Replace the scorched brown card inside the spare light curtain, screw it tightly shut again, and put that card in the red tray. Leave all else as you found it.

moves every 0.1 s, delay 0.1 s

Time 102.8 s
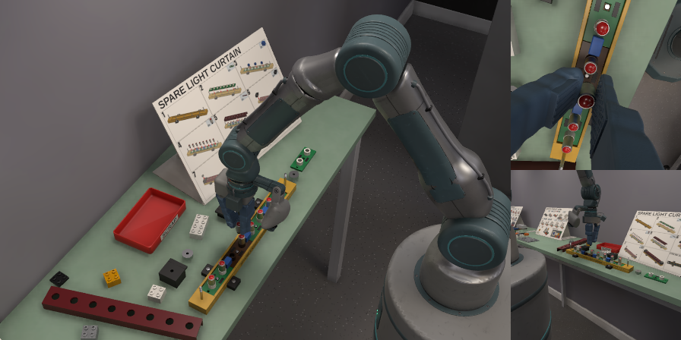C546 R491799495500600499587500451014e547660471

R528500549501500499500
R528500549
R527500549
R528500549500500499500
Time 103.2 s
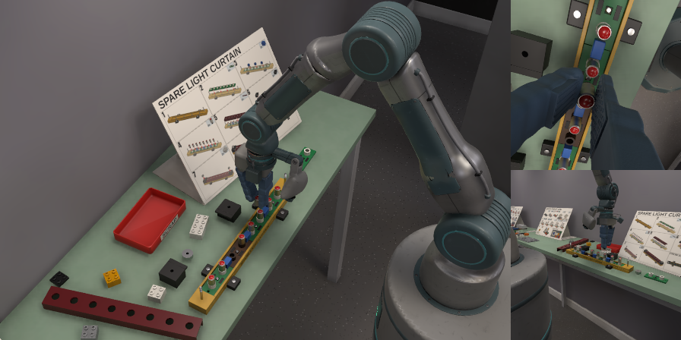C546 R502799516500600499587499451014e552661481

R528500549
R527500550
R527500550501500499500
R527500549501500498500
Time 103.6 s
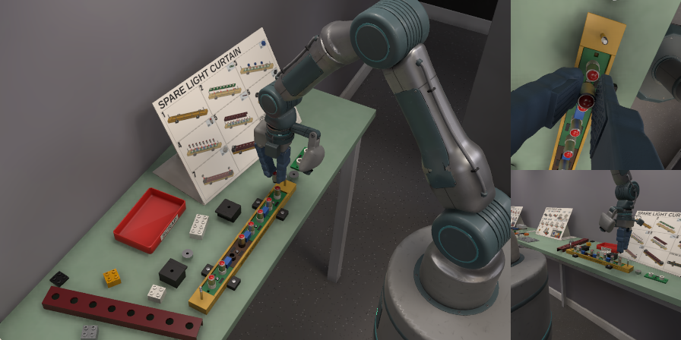C546 R515799539501600498587498451014e559664495

R527500548
R527501548
R524509543
R520518535
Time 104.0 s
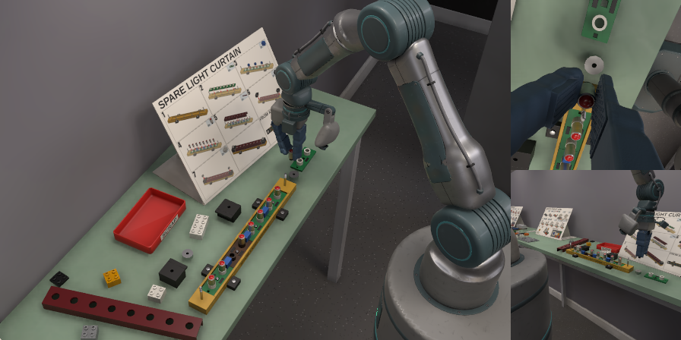C546 R526800560502600498587497451014e563669506

R512524521501500499500
R504523507
R500514500
hold
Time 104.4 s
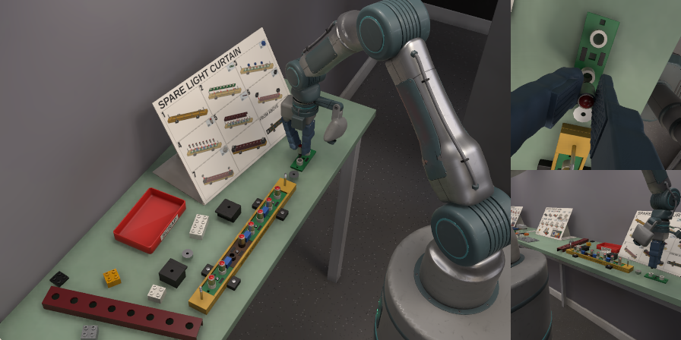C546 R530810568503600498587496451014e562675513

hold
hold
R500499499
hold
R500499498
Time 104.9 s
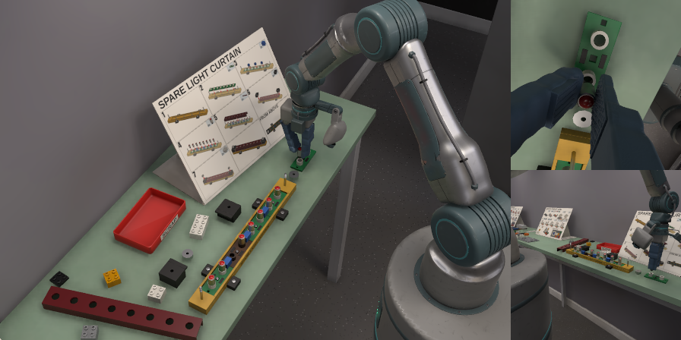C546 R530811568503600498587497451014e562675513

R499499498
hold
hold
hold
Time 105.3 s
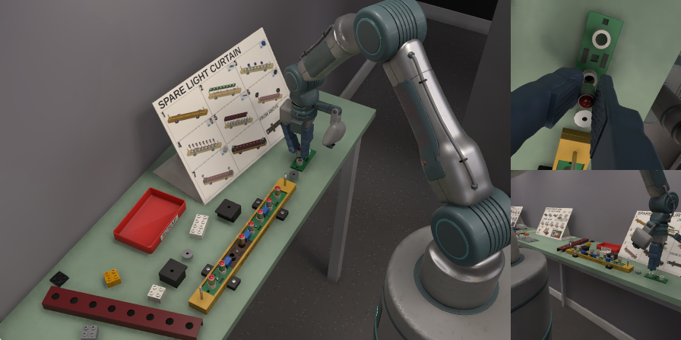C546 R530811568503600498587497451014e562676513

R502502499
R503506500
R502508500
R501506499
R501506498
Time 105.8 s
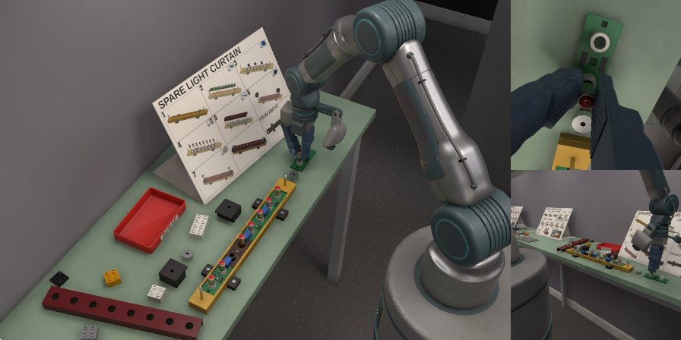C546 R530813568503600498587497451014e561677514

R501506498
R500505499
hold
hold
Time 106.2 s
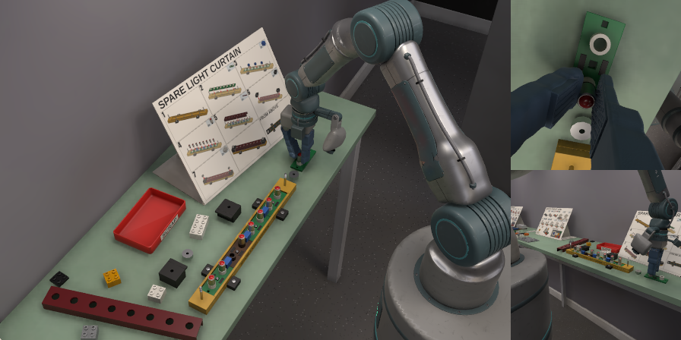C546 R530816568503600498587497451014e561679515

hold
R501499499500500500512
hold
hold
hold
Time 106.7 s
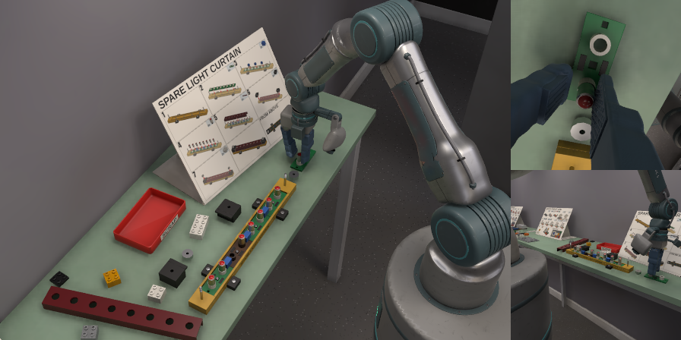C546 R530816568503600498587497451026e561679515

R501494498
R502487497
R501476494
R497466489
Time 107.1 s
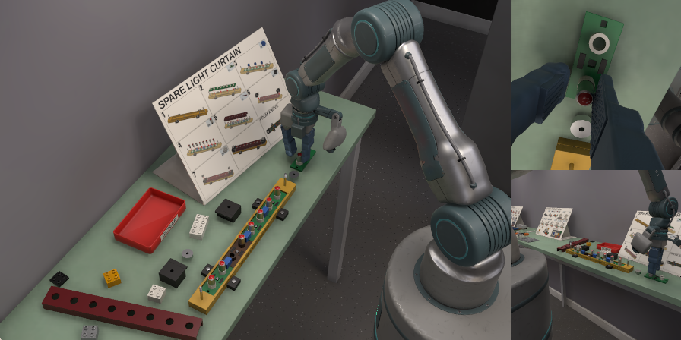C546 R531814568503600498587497451026e561677514

R489467477
R481480463
R476492453500500501500
R474497450
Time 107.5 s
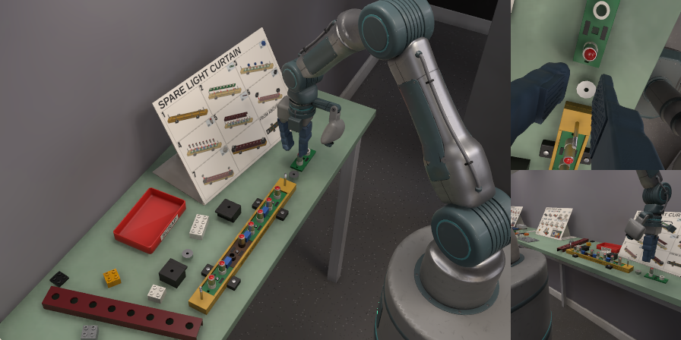C546 R526803559503600499587497451026e562669505

R475497450
R475497450
R475497451500500501500
R474497451
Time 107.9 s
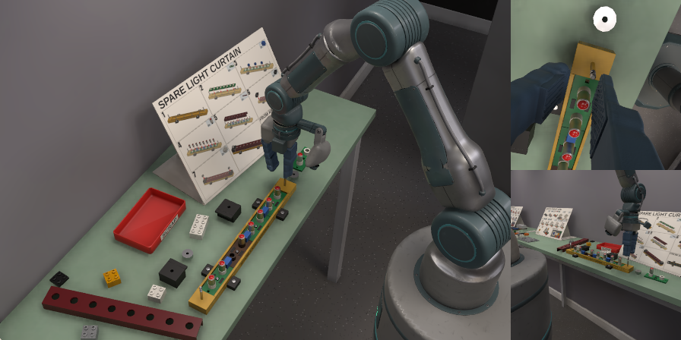C546 R516802539502600499587498451026e557664494

R474497450
R475497450
R474497451500500501500
R474497451
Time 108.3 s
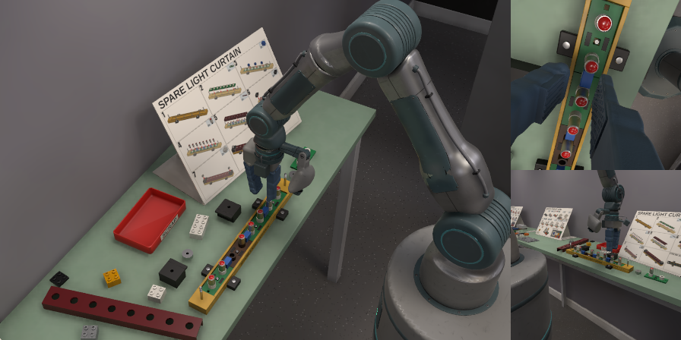C546 R504801516502600500587498450026e551661480

R475497451500500502500
R476498453
R481503462
R488512477
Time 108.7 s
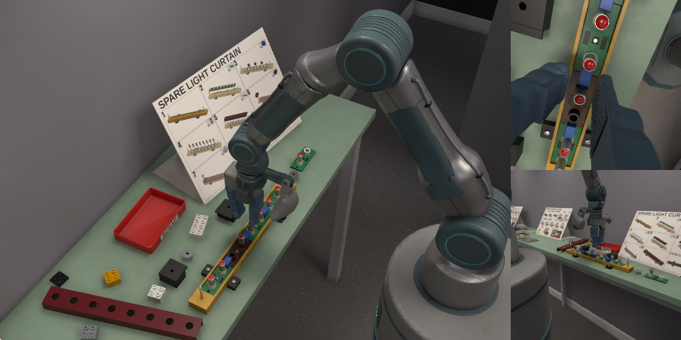C546 R493801496500600501587500450026e546661471

R495514490
R499508498
hold
hold
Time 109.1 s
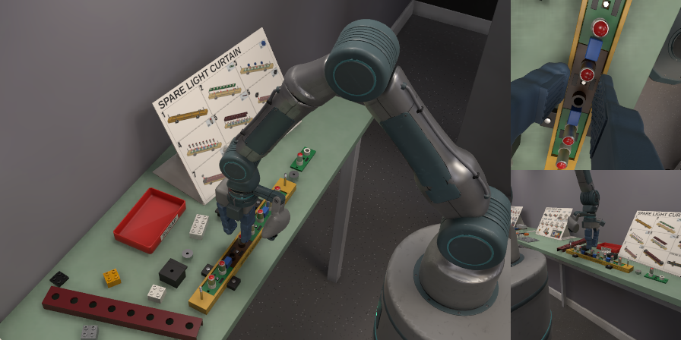C546 R491805492500600500587500450026e543663470

R501499499
hold
R501501500
R501508500
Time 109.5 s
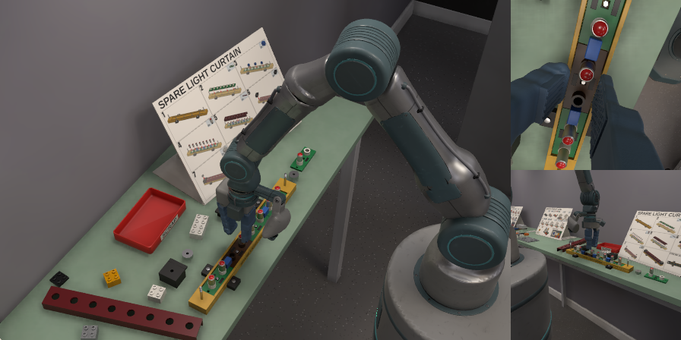C546 R491805492500600500587500451026e543663470

R500516501
R499518501
R498514502
R499506501
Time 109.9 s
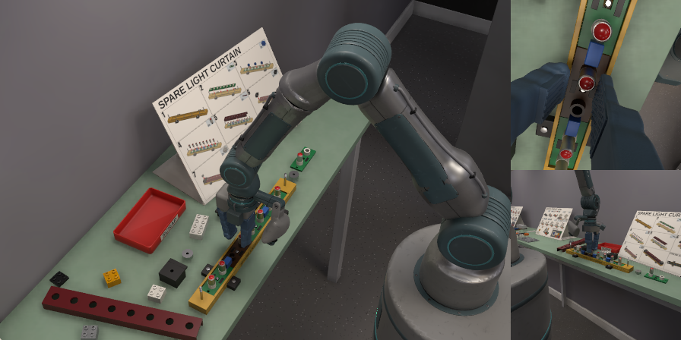C546 R490811492500600500587500450026e540666472

hold
hold
R501499500500500500474
hold
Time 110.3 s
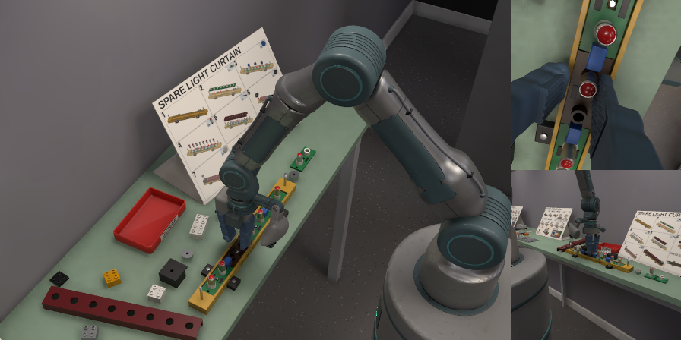C546 R490813493500600500587500450026e538667473

hold
hold
hold
hold
